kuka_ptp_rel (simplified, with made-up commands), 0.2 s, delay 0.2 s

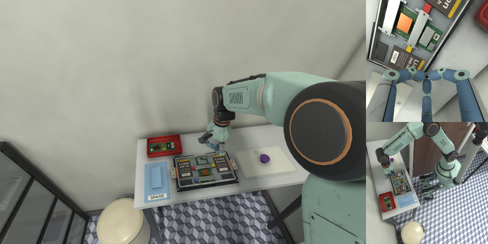R joints -13 24 89 -3 55 2, 505 116 841, 0 0 -100, 98 22 0, 8, tips 0 -12 133, 10 6 133, -11 6 133. Torso joints 134. Base. Camera 68 217 1390, 73 6 -68, 8 -100 0

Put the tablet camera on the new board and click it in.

PTP_REL {A1 -2.12, A2 0.63, A3 1.26, A4 -0.59, A5 -1.72, A6 2.56}
GRIP(0.0)
